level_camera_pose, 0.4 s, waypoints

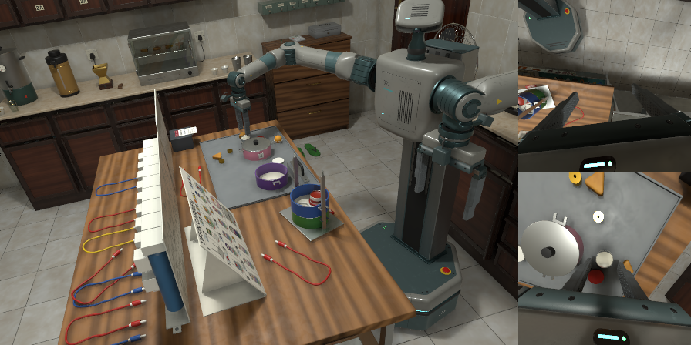R -167 828 1720, 0 100 0, -50 0 86, 62. L 389 609 756, 0 100 0, 50 0 -87, 128. Base. Camera 915, -6 53 84, 99 11 0
R458707680500600500450500586062 L597652439500600500550500413128 B500500500

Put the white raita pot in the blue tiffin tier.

R458721680500600500450500587062
